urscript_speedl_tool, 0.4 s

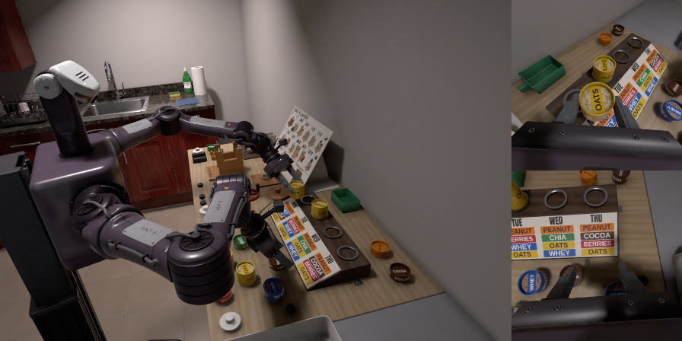R 32 631 714, 53 83 15, 27 0 -96, 71. L 103 604 1051, 58 64 -51, -65 -1 -76, 54. Base. Camera 735, -3 45 89, 100 7 0

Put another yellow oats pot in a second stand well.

speedl(in_tool([-0.121, 0.087, 0.001, -0.03, -0.12, 0.08]), a=5) # right
rq_move(90) # right
speedl(in_tool([0.014, -0.095, 0.062, 0.27, 0.00, -0.21]), a=5) # left
rq_move(137) # left
set_base([0.000, 0.000, 0.000])
